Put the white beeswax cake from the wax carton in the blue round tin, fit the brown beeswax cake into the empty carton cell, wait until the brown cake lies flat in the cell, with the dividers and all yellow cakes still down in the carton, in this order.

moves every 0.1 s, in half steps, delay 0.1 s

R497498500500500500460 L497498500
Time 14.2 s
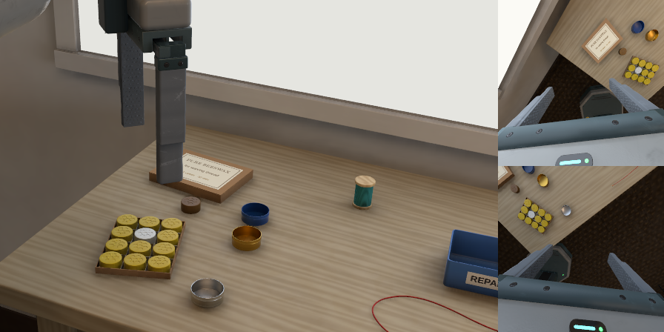C527 R478588428500600500538500408128e443533351 L454595557500600500538500408128e377538593

R497506510501498498460
R494518526503496493460
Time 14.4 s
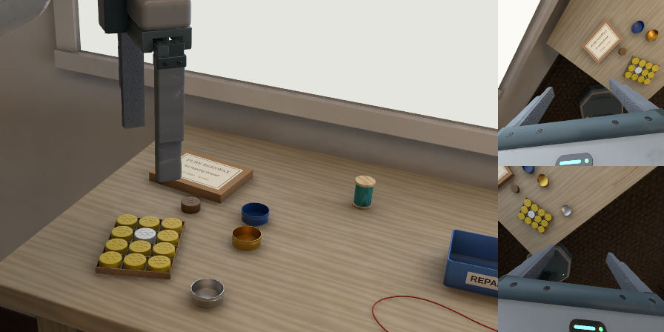C527 R478588428500600500538500408104e443533351 L454595557500600500538500408128e377538593

R491534549507494488460
R488548567510492485460
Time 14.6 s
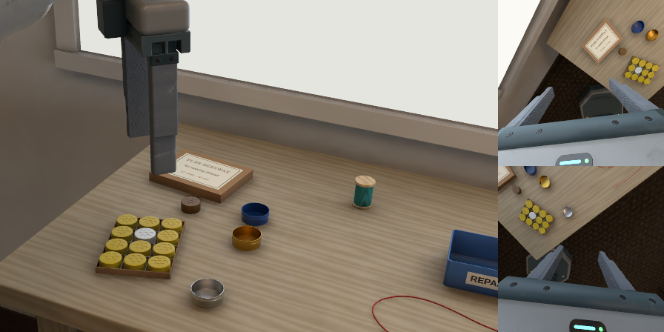C527 R478590430502600501539500408066e444534351 L454595557500600500538500408128e377538593

R485562583512490482487
R485570596513488480500
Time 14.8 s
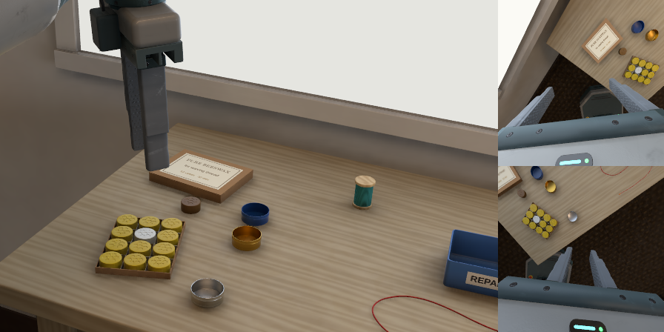C527 R477595437507600504542501409038e445535353 L454595557500600500538500408128e377538593

R484574600515488478500e528530545
R484576603515488478500e529528554
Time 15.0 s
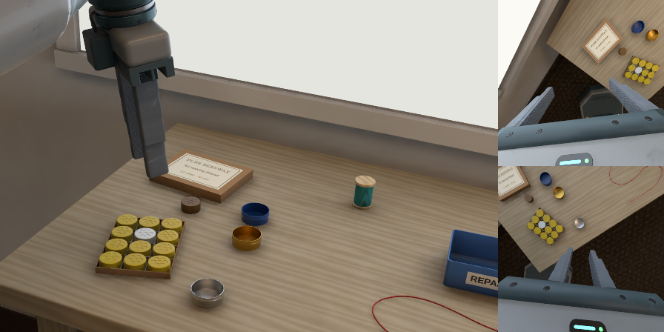C527 R476602445513599508545501411038e447538356 L454595557500600500538500408128e377538593

R483578602515488478500
R482578603515486478500
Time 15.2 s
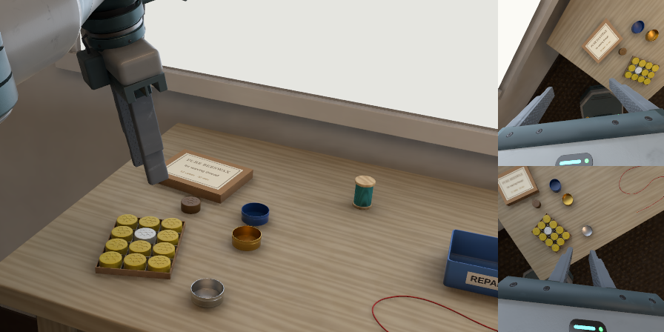C527 R475609455519597513549502413038e450540360 L454595557500600500538500408128e377538593

R482578603515486478500
R483578602515488478500
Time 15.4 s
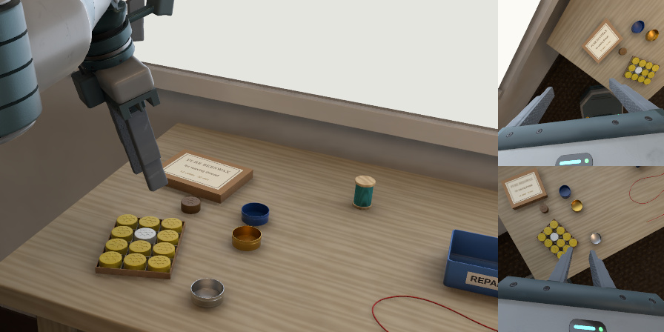C527 R474616464525595518552502415038e453543366 L454595557500600500538500408128e377538593

R484578600515488478500
R485578598515488478500
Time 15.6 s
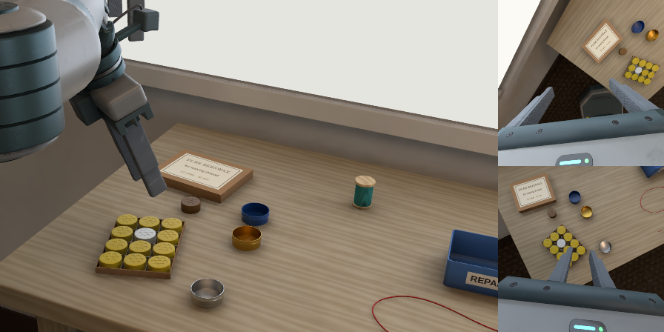C527 R473623473530593522556502417038e455548372 L454595557500600500538500408128e377538593

R485576586515488478500
R488568570515488478500
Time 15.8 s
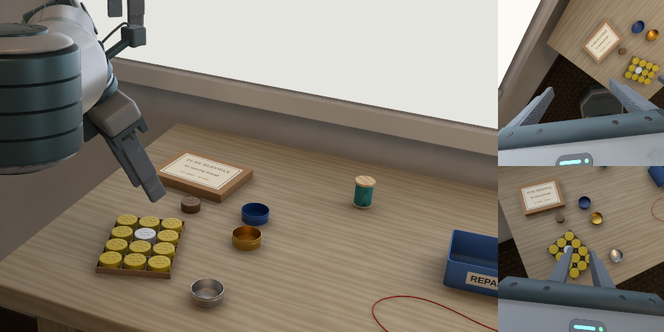C527 R472631482535589527559501419038e457554379 L454595557500600500538500408128e377538593

R491556547512490482500e505554529
R493546531510492485500
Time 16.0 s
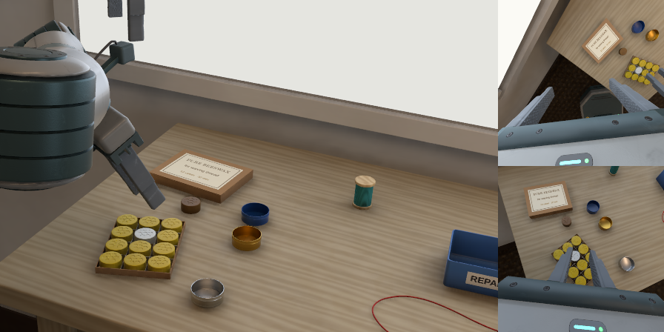C527 R471637488540586532562501422038e459560384 L454595557500600500538500408128e377538593

R496538517507494488500
R496532512
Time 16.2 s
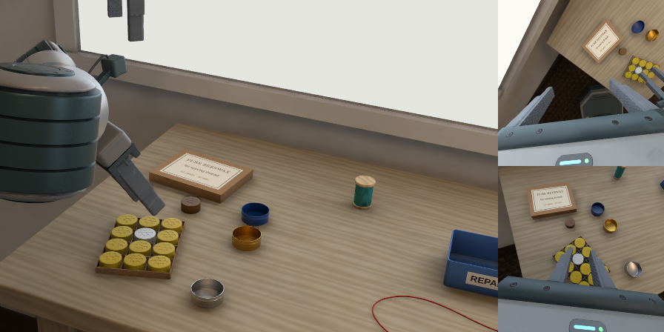C527 R470641491543583536564500423038e459564386 L453595557500600500538500408128e377538593

R498520506
R498510503
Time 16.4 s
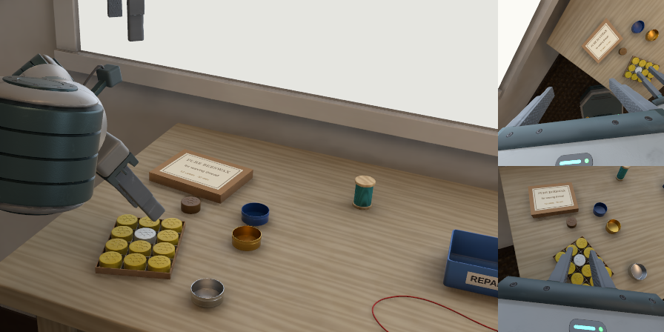C527 R470644492544582537565500424038e459567386 L453595557500600500538500408128e377538593

hold
hold
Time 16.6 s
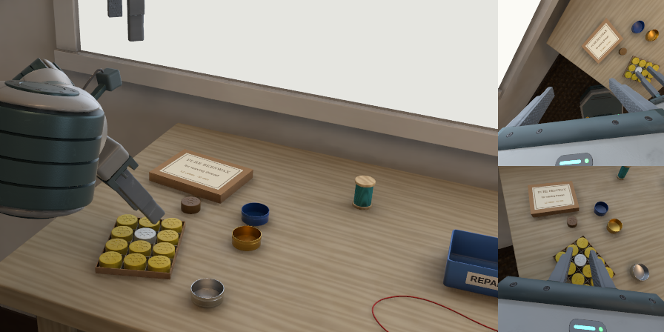C527 R470645492544582537565500424038e459568387 L453595557500600500538500408128e377538593

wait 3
R497496498
hold
hold
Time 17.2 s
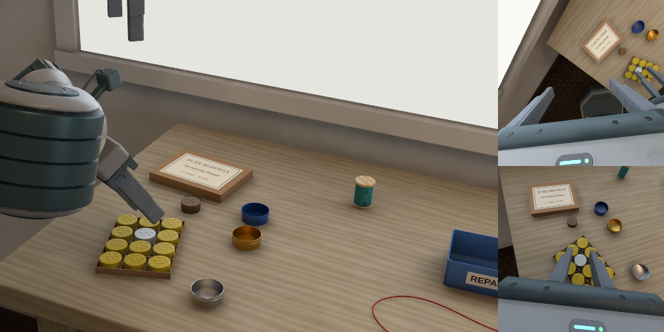C527 R470645492544582537565500424038e459568387 L453595557500600500538500408128e377538593

hold
R501510498
R502522497
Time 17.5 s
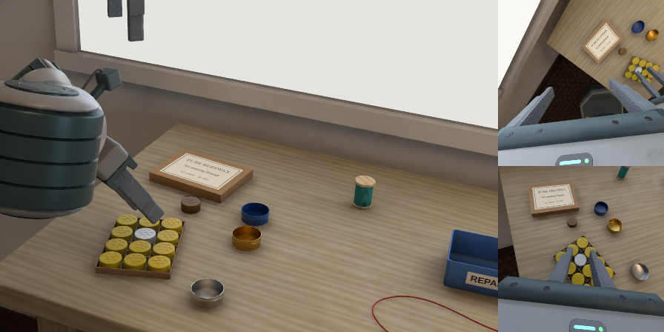C527 R470645492544582537565500424038e459568387 L453595557500600500538500408128e377538593

R501530496
R500528497
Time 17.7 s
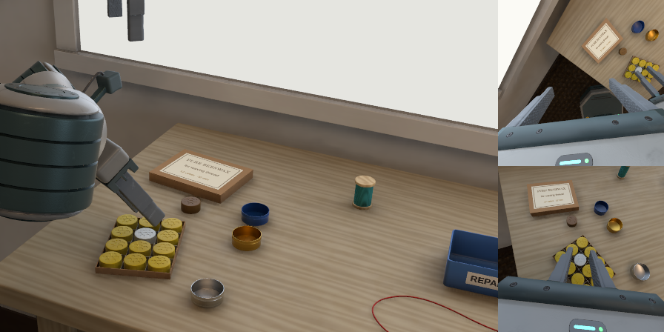C527 R470646492544582537565500424038e459569387 L453595557500600500538500408128e377538593

R500522497
R498516499
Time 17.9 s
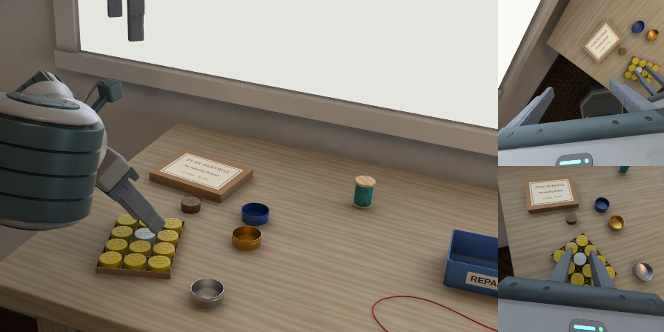C527 R470649491544582537565500424038e458571387 L454595557500600500538500408128e377538593

R498514499
R498510499
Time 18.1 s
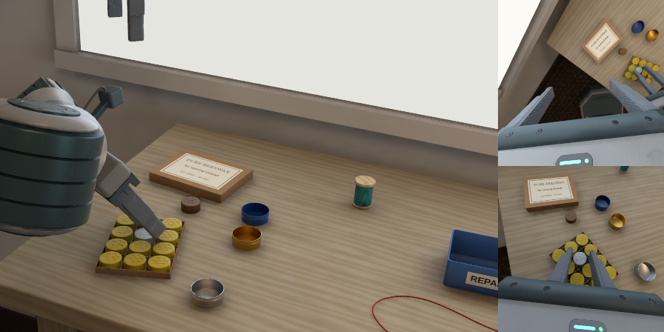C527 R470651491544582537565500424038e458572387 L454595557500600500538500408128e377538593

R498506499
hold
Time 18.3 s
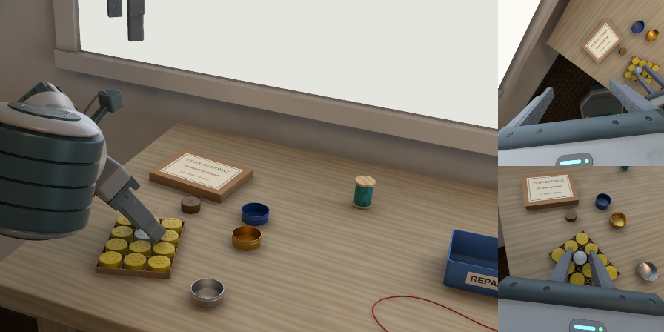C527 R470652491544582537565500424038e458573387 L453595557500600500538500408128e377538593

hold
hold
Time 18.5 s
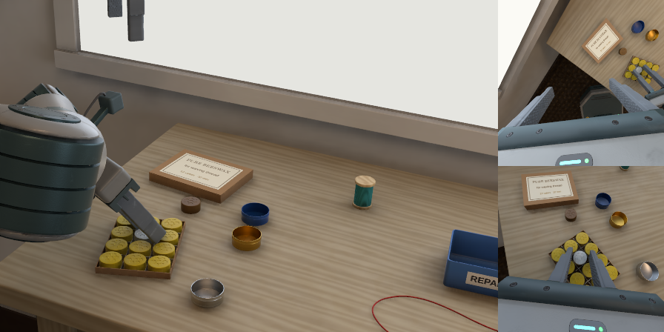C527 R470653491544582537565500424038e458573387 L453595557500600500538500408128e377538593

R497498500500500500497
hold
R497498500500500500497
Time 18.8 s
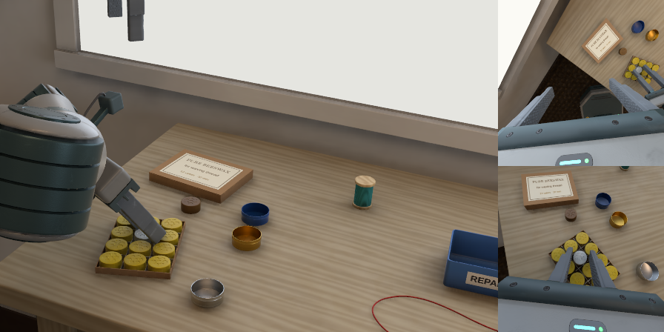C527 R470653491544582537565500424035e458573387 L453595557500600500538500408128e377538593

R498498499
R498498499500500500497
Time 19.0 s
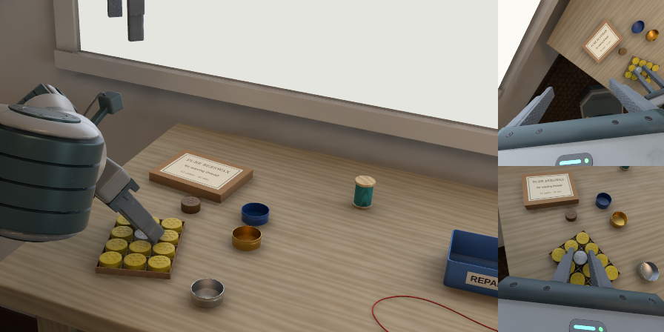C527 R470653491544582537565500424032e458573387 L453595557500600500538500408128e377538593

hold
R500498500500500500497
hold
R498496499
R498490499500500500497
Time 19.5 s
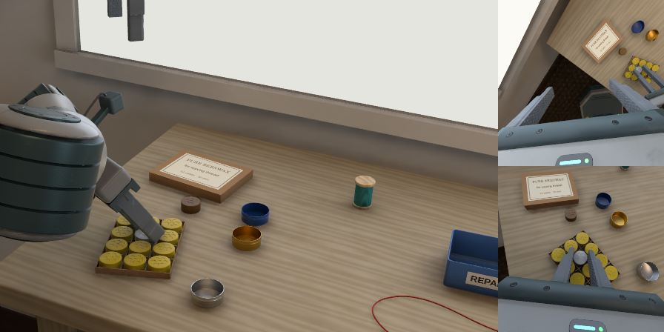C527 R470653491544582537565500424031e458573387 L453595557500600500538500408128e377538593

R498484499
R497480500
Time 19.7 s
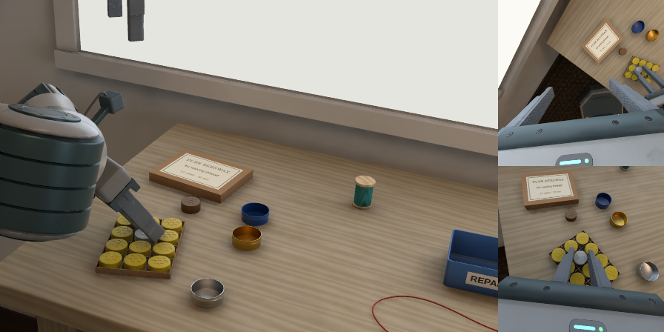C527 R470652491544582537565500424031e458573387 L454595557500600500538500408128e377538593

R497476500
R498472499
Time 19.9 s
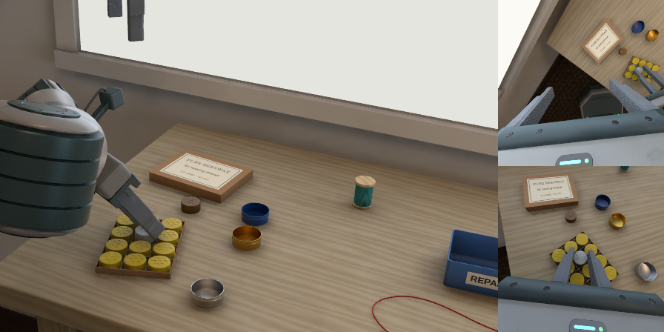C527 R470651491544582537565500424031e458572387 L453595557500600500538500408128e377538593

R503466500
R509460505
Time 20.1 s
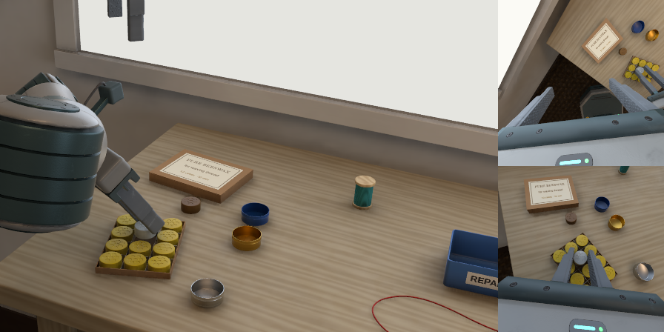C527 R470649491544582537565500424031e458571386 L453595557500600500538500408128e377538593

R529462515
R554474528
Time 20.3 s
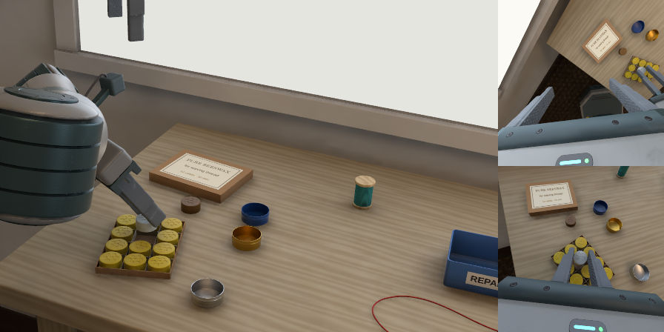C527 R471645492544582537565500424031e459569386 L453595557500600500538500408128e377538593

R578486540e505480535
R593494547
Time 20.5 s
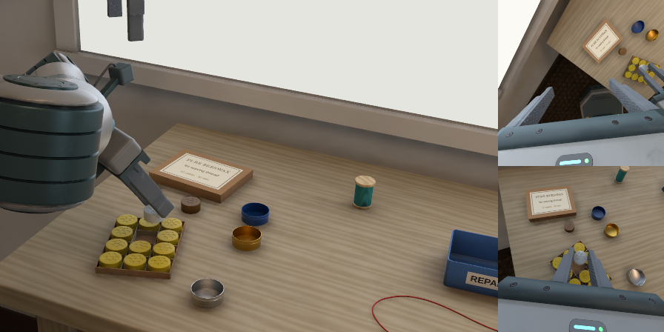C527 R475643494544582537565500424031e459566388 L453595557500600500538500408128e377538593

R599496549
R602496548
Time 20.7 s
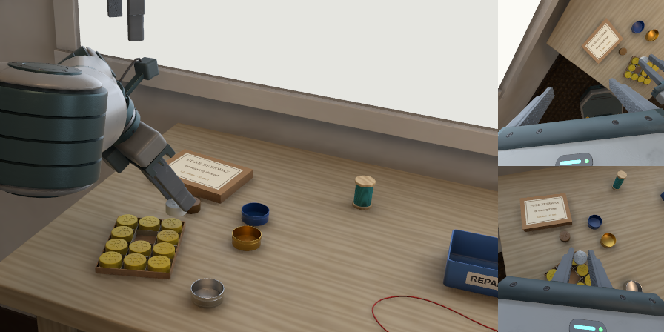C527 R484642498543582537565500424031e460565391 L454595557500600500538500408128e377538593

R598494547
R590494544
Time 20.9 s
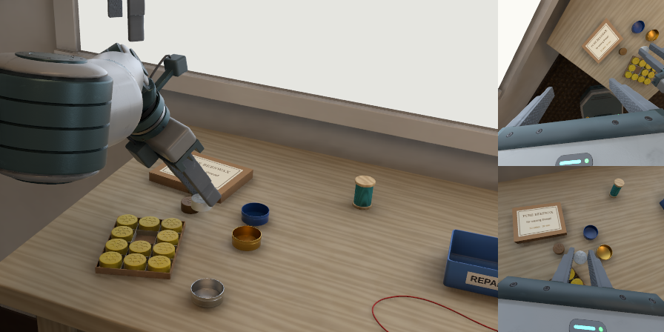C527 R493642502543582537565500424031e460564395 L454595557500600500538500408128e377538593

R574496536
R557500528
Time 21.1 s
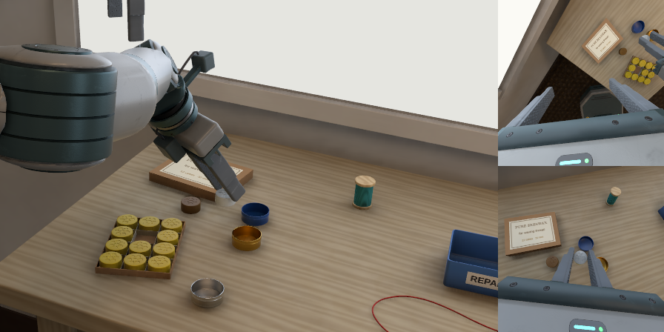C527 R502642506543582537565500424031e460564400 L454595557500600500538500408128e377538593

R541506520
R526512513
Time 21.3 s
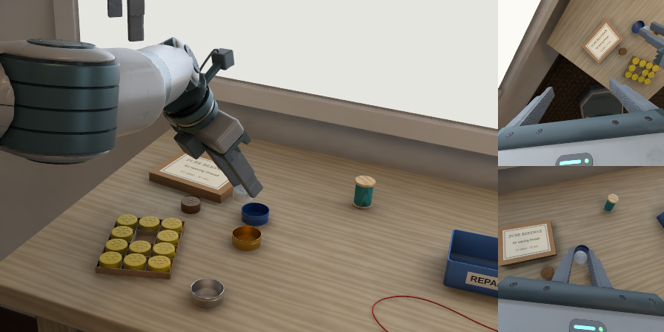C527 R508642509543582537565500424031e460564404 L454595557500600500538500408128e377538593

R513518506
R504520501
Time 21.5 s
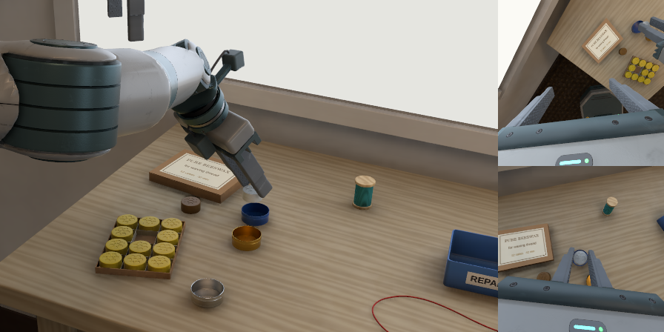C527 R511643511543582537565500424031e460565406 L453595557500600500538500408128e377538593

R500516500
R498508499
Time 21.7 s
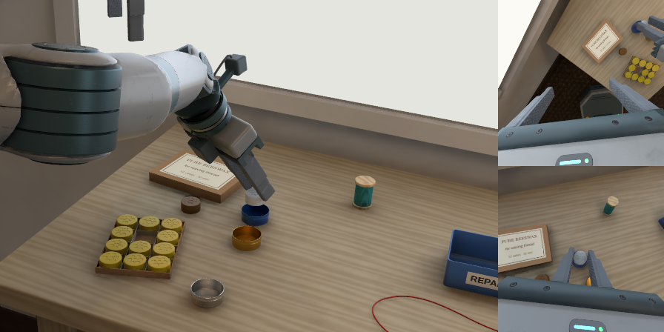C527 R512645511543582537565500424031e460567407 L453595557500600500538500408128e377538593

hold
hold
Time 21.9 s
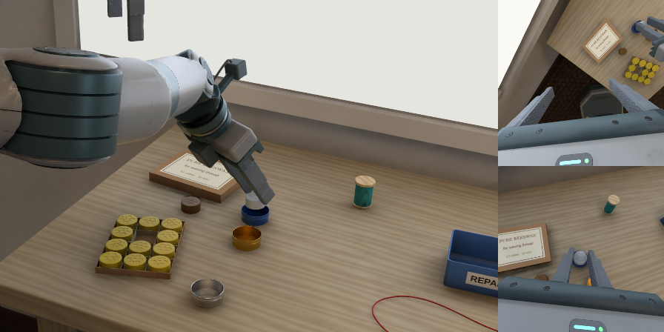C527 R512647511544582537565500424031e460567407 L453595557500600500538500408128e377538593

hold
R498506499
R498512499
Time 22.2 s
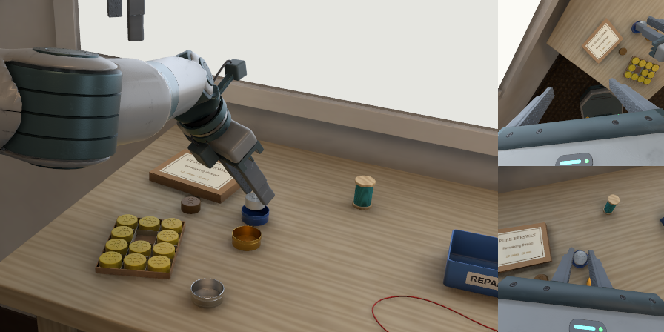C527 R512647511544582537565500424031e460567407 L453595557500600500538500408128e377538593

R498516499
R498514499
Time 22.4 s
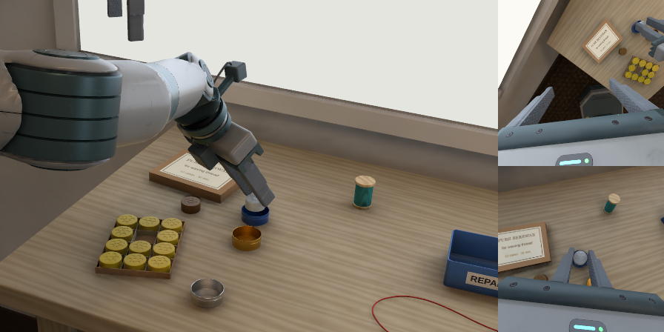C527 R512648511544582537565500424031e460568407 L453595557500600500538500408128e377538593

R498512499
R498510499
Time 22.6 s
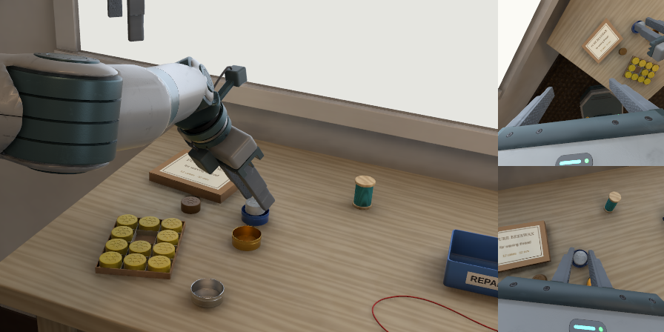C527 R512649511544582537565500424031e460569407 L454595557500600500538500408128e377538593

R498506499
hold
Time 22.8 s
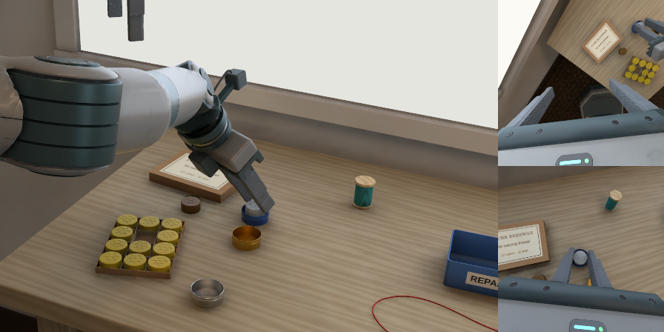C527 R512651511544582537565500424031e460570408 L453595557500600500538500408128e377538593

hold
hold
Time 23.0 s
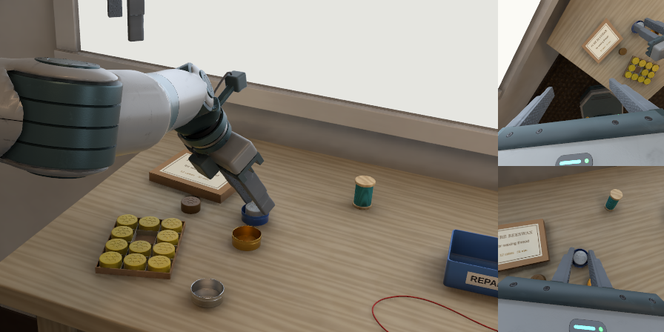C527 R512651511544582537565500424031e460570408 L453595557500600500538500408128e377538593

R498498499500500500517
hold
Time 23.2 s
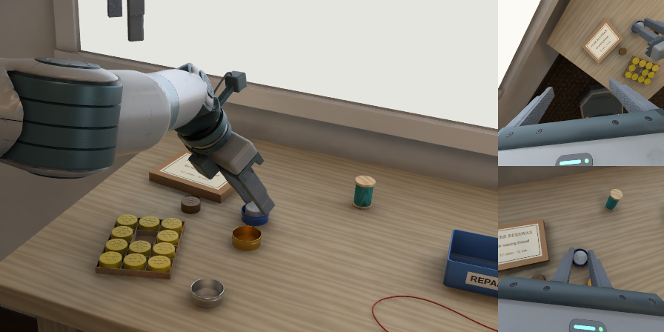C527 R512651511544582537565500424033e460570408 L453595557500600500538500408128e377538593

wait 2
R497496498
R497490498
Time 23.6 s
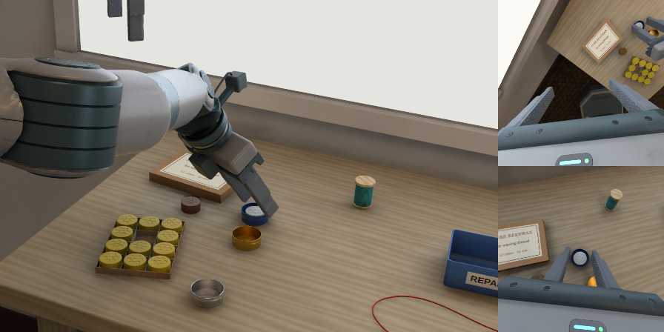C527 R512651511544582537565500424048e460570408 L453595557500600500538500408128e377538593

R498480499
R494464501
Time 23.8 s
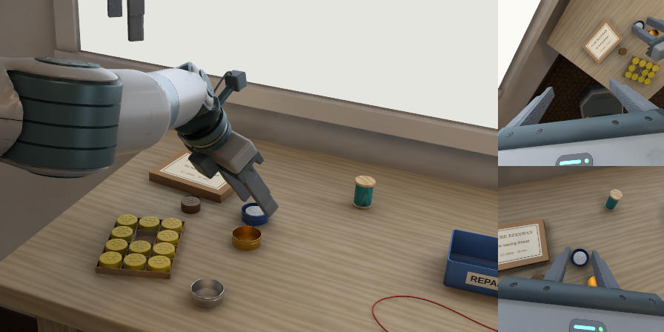C527 R512650511544582537565500424048e460570407 L453595557500600500538500408128e377538593

R488452503
R458456507
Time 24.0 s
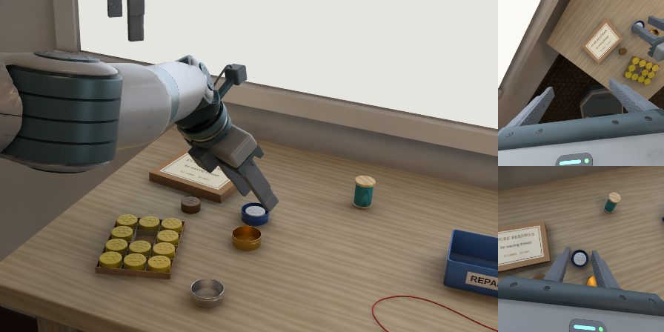C527 R512647511544582537565500424048e460568407 L454595557500600500538500408128e377538593

R428468514
R400484520
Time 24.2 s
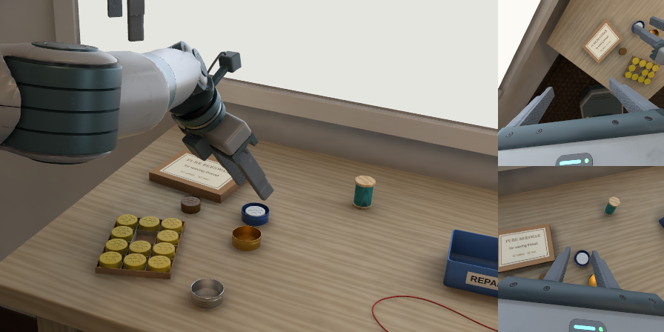C527 R508643512544582537565500424048e460566407 L453595557500600500538500408128e377538593

R390494522
R400510520
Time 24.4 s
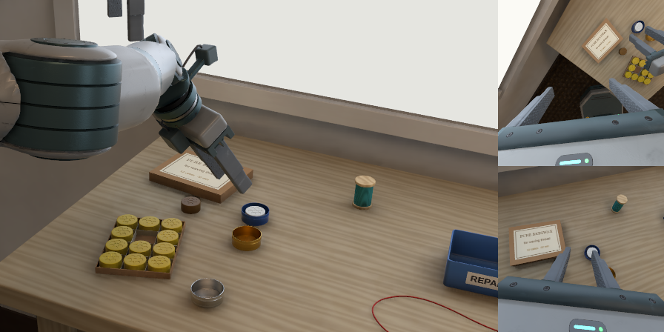C527 R499642514544582537565500424048e460565407 L453595557500600500538500408128e377538593

R421526516
R451536510
